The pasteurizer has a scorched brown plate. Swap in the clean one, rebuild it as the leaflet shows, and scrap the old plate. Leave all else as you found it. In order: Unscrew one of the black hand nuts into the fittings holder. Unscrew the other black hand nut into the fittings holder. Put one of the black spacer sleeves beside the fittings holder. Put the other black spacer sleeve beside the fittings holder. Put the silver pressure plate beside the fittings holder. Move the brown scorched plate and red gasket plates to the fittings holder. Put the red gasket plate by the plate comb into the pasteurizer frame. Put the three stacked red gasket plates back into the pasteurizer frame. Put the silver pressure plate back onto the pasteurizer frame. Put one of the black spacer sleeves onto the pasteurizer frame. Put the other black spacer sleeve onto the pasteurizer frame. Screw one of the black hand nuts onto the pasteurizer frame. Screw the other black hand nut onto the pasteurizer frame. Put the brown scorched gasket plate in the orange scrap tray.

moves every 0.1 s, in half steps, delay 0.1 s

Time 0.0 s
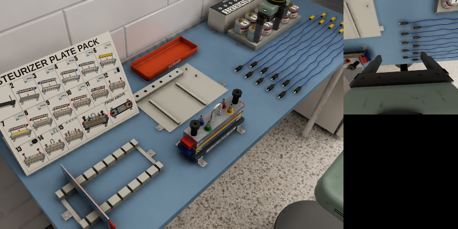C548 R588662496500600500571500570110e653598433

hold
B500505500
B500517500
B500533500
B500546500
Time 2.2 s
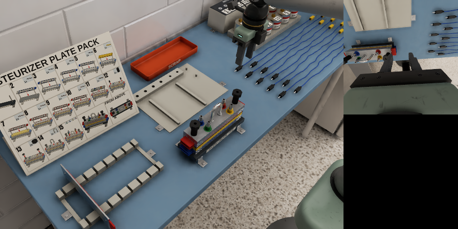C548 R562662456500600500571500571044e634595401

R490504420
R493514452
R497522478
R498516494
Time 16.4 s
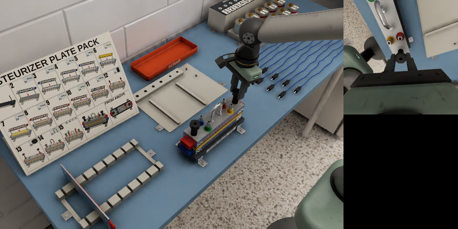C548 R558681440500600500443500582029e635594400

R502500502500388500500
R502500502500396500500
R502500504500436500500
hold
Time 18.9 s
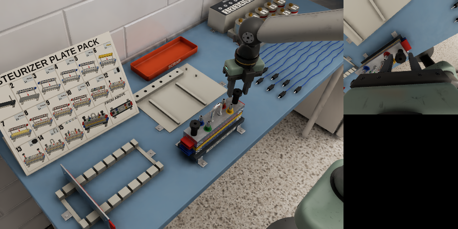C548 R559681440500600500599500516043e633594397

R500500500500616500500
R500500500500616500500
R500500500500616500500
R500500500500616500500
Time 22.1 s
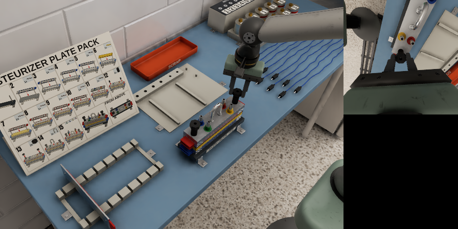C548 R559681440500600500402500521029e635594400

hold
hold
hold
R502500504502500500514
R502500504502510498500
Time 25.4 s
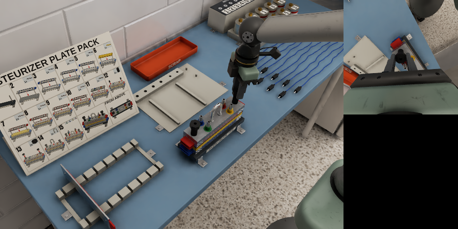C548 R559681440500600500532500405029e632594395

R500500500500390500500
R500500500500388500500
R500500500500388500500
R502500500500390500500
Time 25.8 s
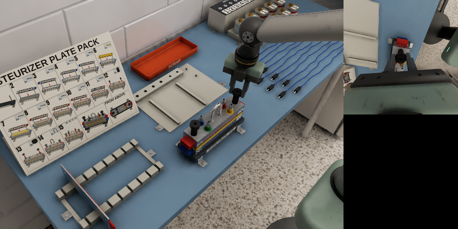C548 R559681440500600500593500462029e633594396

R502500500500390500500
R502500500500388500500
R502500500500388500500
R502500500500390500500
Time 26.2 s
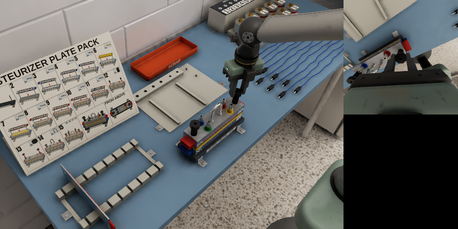C548 R558681440500600500589500545029e633594397

R504500500500388500500
R504500500500388500500
R504500500500390500500
R504500502500388500500
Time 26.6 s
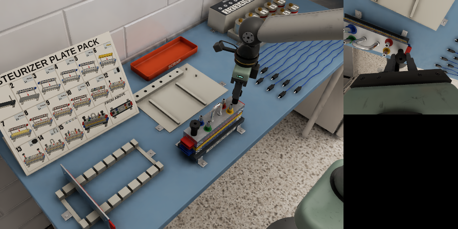C548 R558681440500600500524500597029e634594398

R504500502500390498500
R504500502500390498500
R504500502500388500500
R504500502500388500500
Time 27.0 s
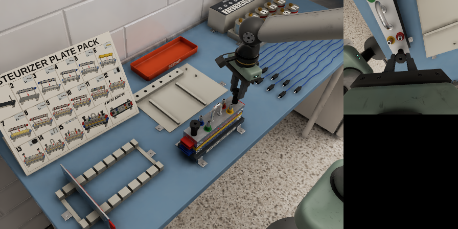C548 R558681440500600500443500582029e635594399

R504500504500388498500
R502500504500398500500
R502500504500438500500
R502500504500478500500
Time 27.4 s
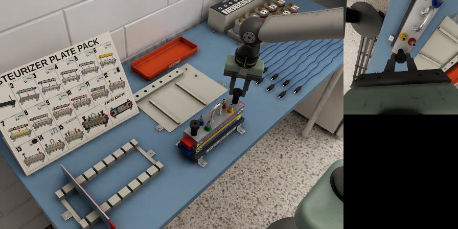C548 R559681440500600500401500512029e635594401

hold
hold
R502500504500502500514
R502500504500512500500
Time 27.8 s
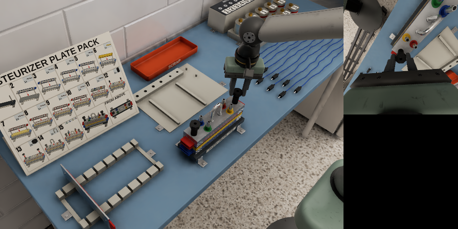C548 R559681440500600500400500502029e635594401

R502500502500552500500
R500500498500594500500
R498500500500612500500
R498500502500614500500
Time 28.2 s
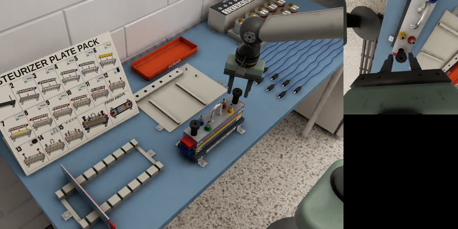C548 R559681440500600500408500540043e635594400

R500500500500616498500
R500498498500616498500
R500500500500616500500
R500500500500616500500
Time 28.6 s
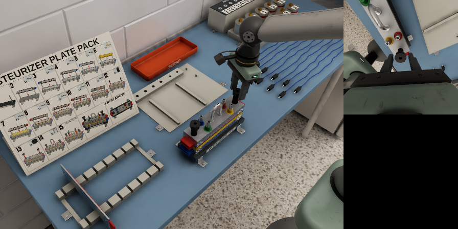C548 R559681440500600500473500596043e634594399

R500500500500616500500
R500500500500616500500
R502500500500616500500
R500500500500616500500
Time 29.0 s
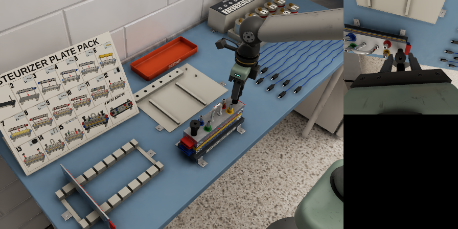C548 R559681440500600500558500581043e634594398

R500500500500616500500
R500500500500616500500
R500500500500616500500
R500500500500616500500
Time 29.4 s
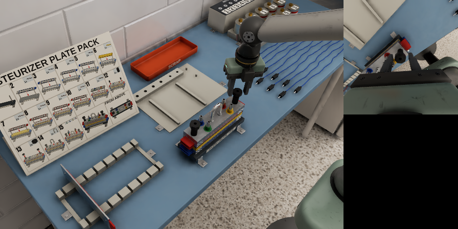C548 R559681440500600500600500506043e633594397

R500500500500616500500
R500500500500616500500
R500500500500616500500
R500500500500612500500
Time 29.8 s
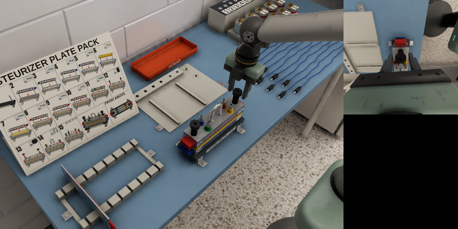C548 R559681440500600500567500426043e633594396

R500500500500592500500
R500500500500568500460
R500500500500538500460
R500500500500504500462
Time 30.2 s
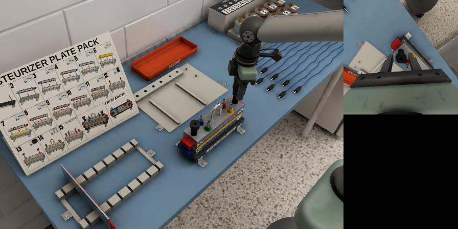C548 R559681440500600500502500400038e632594395

R500498502500454500500
R500498502500410500500
R500496502500392500500
R500494500500388500500
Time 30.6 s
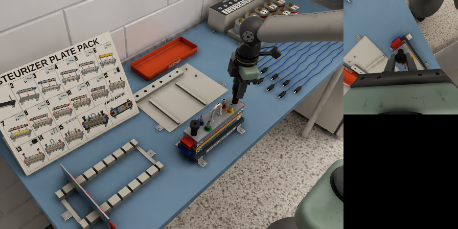C548 R559681440500600500532500405029e632594395

R500494500500390500500
R500492500500390500500
R500492500500388500500
R500492500500388500500
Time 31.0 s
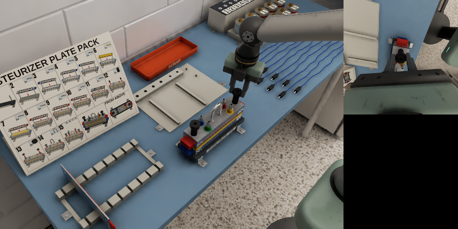C548 R559681440500600500593500462029e633594396

R502492500500390500500
R502492500500390500500
R502492500500388500500
R502492500500390500500
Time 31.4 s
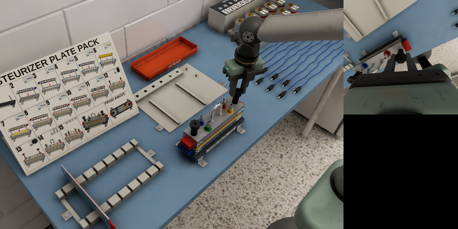C548 R558680440500600500589500545029e633594397

R504492500500390500500
R504492500500388500500
R504492500500388500500
R504492502500390500500
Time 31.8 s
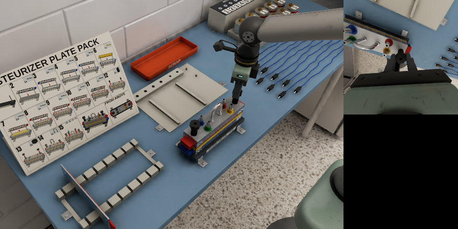C548 R558680440500600500524500597029e634594398

R504492502500390500500
R504492502500390500500
R504492502500390500500
R504492504500390500500
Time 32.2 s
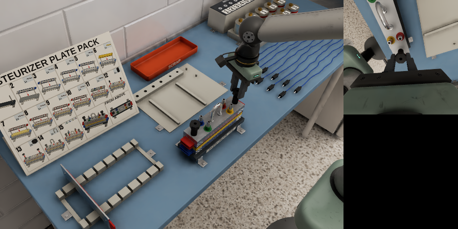C548 R558680440500600500443500582029e635594399

R504492504500388500500
R502492504500396500500
R502492504500438500500
R502500502502478500500
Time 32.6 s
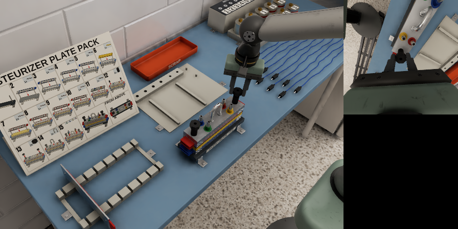C548 R559679440500600499401500513029e635594400

hold
hold
hold
R500500500
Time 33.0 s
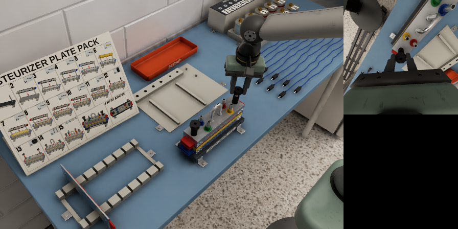C548 R559679440500600500400500503029e636594400

hold
R500502500
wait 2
R500484500
R498468506500504500500
R496462532500516500500
R491468563500530500500
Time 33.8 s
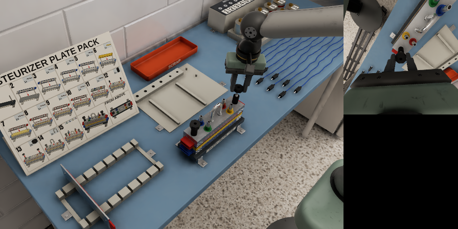C548 R559676441500600500400500505029e636594400

R487482591500544500500
R484496609500554500500
R482508617500558500500
R484520613500556500500
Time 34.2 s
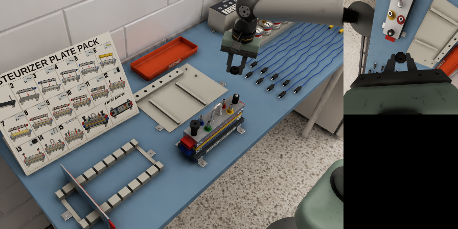C548 R556671459500600500407500536029e630598409

R487546597500548500500
R490576577502538500500
R494600546502524500500
R495610520
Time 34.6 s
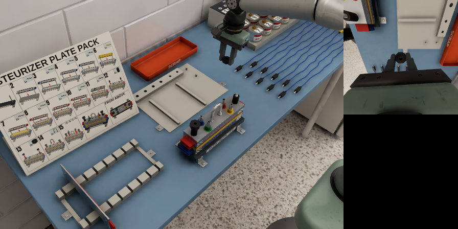C548 R554682481500600500426501568029e621607423

R498606504500502500500
R500592500
R500566498
R500542498
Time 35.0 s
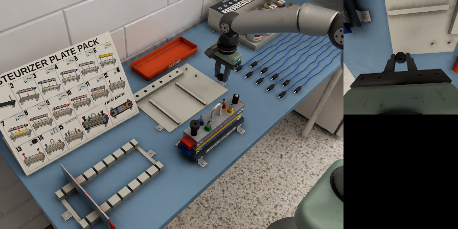C548 R553705484501600500429501571029e616612429

R500520498
R500506500
hold
hold
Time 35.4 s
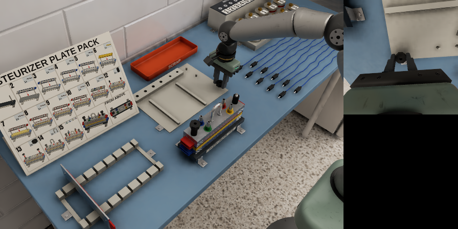C548 R553711484500600500429500571029e615614430

R500506500
R500514500
R500518500
R500516500
R500510500
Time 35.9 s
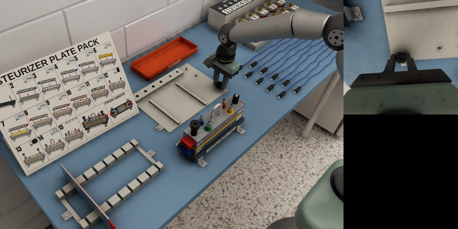C548 R553713484500600500429501571029e614614431

R500504500500500500515
hold
hold
hold
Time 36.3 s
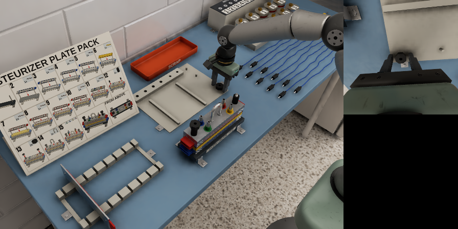C548 R553715484500600500429501571044e614615431

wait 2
R500496500
R500486500e500484496
R500470500e500468496
R500458500e502458498
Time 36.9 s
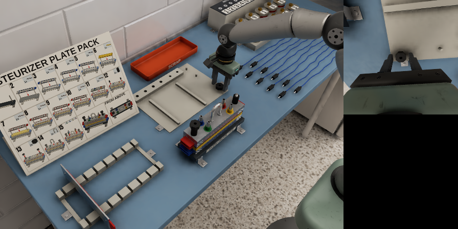C548 R553712484500600500429500571044e614614431

R500450500e504454498
R500448500e504454496
R500456500e502458498
R500464500e500460500
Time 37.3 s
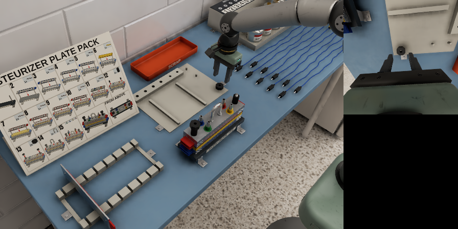C548 R553701484500600500429500571044e614604430

R500462500e500458500
R500460500e500458500
R500460500e500458500
R500460500e500458500
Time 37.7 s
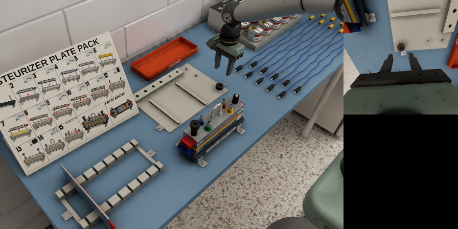C548 R553692484500600500429500571044e614595430

R500464500e500458500
R500476500e498468502
hold
hold
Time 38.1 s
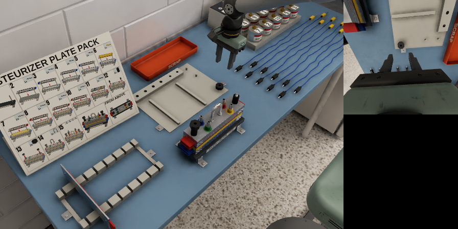C548 R553686484500600500429500571044e614586431

hold
hold
hold
R498480500
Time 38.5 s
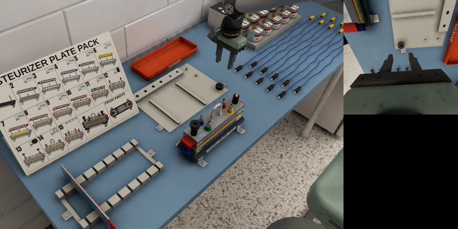C548 R553686484500600500429500571044e614586431

R498460496500502500500
R495438482502508502500
R486426463500516500500
R474442431500530500500
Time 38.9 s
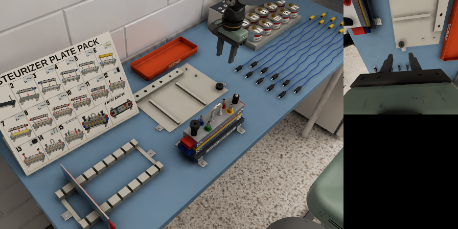C548 R552675481500600500433499574044e616583428

R463468404500542500500
R460486388500548500500
R458496386500552500500
R458500386500552500500
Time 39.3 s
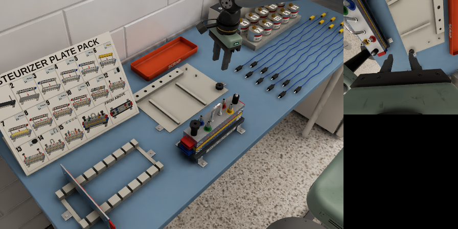C548 R544669459500600501460499592044e615577416

R458500386500550500500
R458500386498550500500
R458500386498552500500
R458500386500552498500
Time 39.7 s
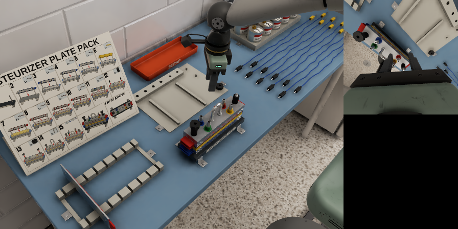C548 R534669434500600500498500600044e612575404

R460500388500550500500
R463500400500544500500
R470502418500538500500
R479512447500526500500
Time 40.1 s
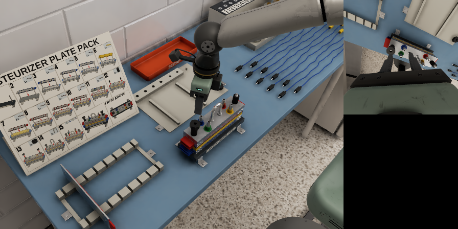C548 R525669411501600501534499594044e607576395

R491520472498512500500
R495514490
hold
R500500500500500500500
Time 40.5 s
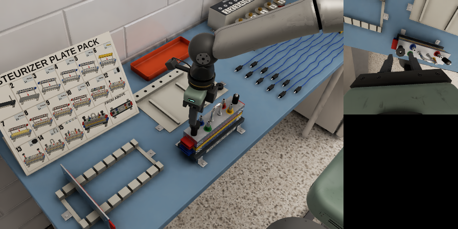C548 R523672405501600500542500591044e604577392

hold
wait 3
R500514500500498502500
R502528500500494502500
R500536500
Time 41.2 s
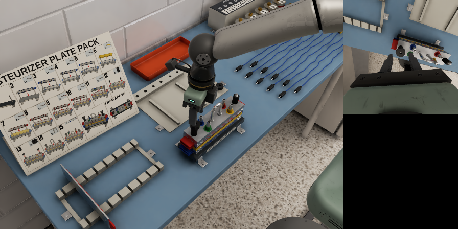C548 R523673405500600500542500591044e604577392

R500536500
R500530500
R500520500
R500510500
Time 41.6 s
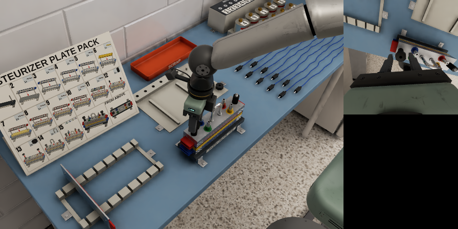C548 R523681405500600500540500592044e602579393

hold
hold
R500500500500500500460
R500500500500500500460
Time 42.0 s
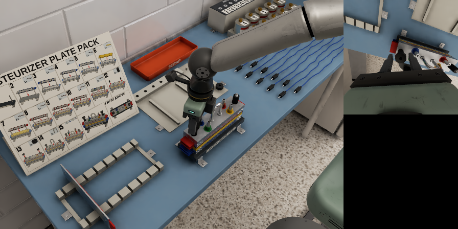C548 R523682405500600500540500592043e601579393

R500500500500500500471
hold
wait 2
R500500500500458500500
R500500500500414500500
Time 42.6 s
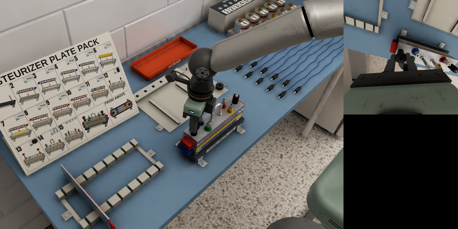C548 R523682405500600500536500593029e601579393

R500500500500402500500
R500500500500402500500
R500500500500402500500
R500500500500402500500
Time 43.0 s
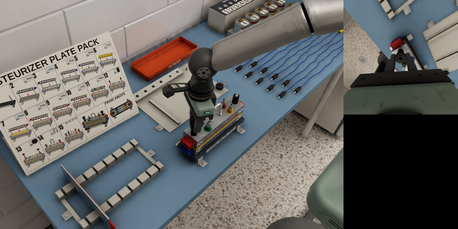C548 R523682405500600500462500593029e602580398

R500500500500400500500
R500500500500400500500
R500500500500402500500
R500500500500402500500
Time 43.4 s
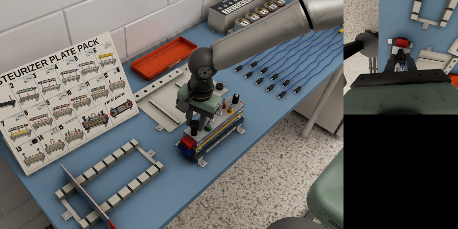C548 R523682405500600500409500541029e603580404

R500500500500402500500e501504520
R500500500500410500500
R500500500500444500500
hold
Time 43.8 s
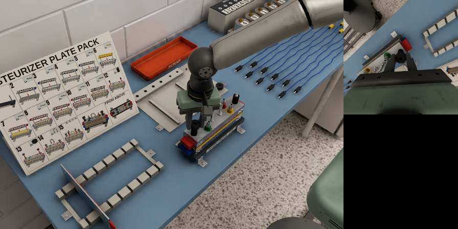C548 R523682405500600500404500473029e603582409

R500500500500498500500
hold
R500500500500500500514
hold
R500500500500510500500
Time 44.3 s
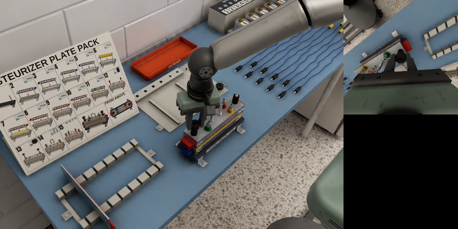C548 R523682405500600500405500470030e603582409

R500500500500550500500
R500500498500592500500
R500500498500612500500
R500498500500614500500
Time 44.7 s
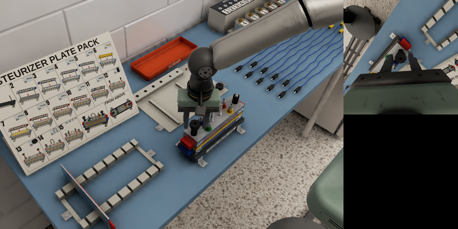C548 R523682405500600500400500507043e603581406

R500500502500614500500
R500500500500616500500
R500500500500616500500
R500500500500616500500
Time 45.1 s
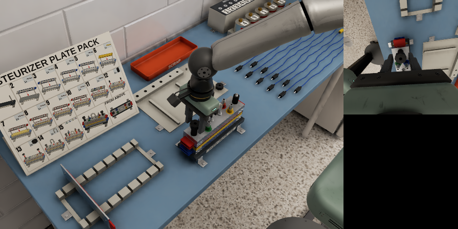C548 R523682405500600500443500582043e602580400

R500500500500616500500
R500500500500614500500
R500500500500614500500
R500500500500616500500
